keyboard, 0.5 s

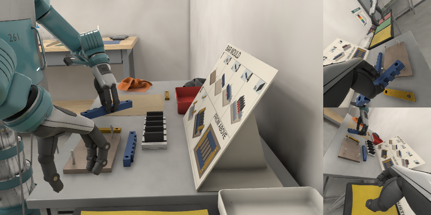R -150 256 399, 0 100 0, 64 0 77, 51, tips 15 14 124, 21 80 125, 4 80 125. L -181 296 831, 0 100 0, -60 -1 80, 13, tips 16 -34 123, 21 -62 125, 4 -62 125. Base. Camera 383, -1 34 94, 100 3 0

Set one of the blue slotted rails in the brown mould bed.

L> d6 r1 s39 q17 x13
